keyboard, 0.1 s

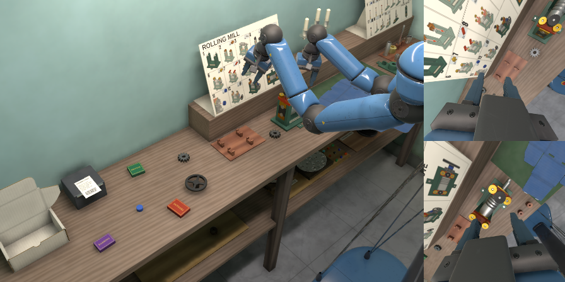R 383 1008 1502, -9 99 8, 99 9 -4, 67. L 154 907 1383, -23 92 31, 80 36 -49, 44. Base. Camera 1224, 1 67 74, 100 -1 0

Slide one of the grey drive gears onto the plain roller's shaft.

R> a7 s17 i1 q4
